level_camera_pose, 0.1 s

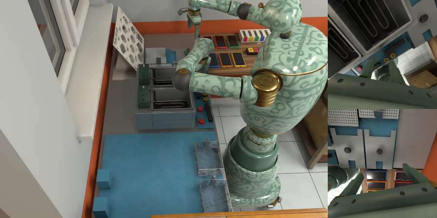R 169 1034 1558, 0 100 0, -30 0 95, 110. L 169 1047 1150, -6 100 5, 72 1 70, 40. Base. Camera 1226, -1 75 66, 100 1 0
R542758640500600500470500595110 L542762538494600505572501570040 B500500500

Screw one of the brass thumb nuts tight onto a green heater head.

L547765537497600503576500565040
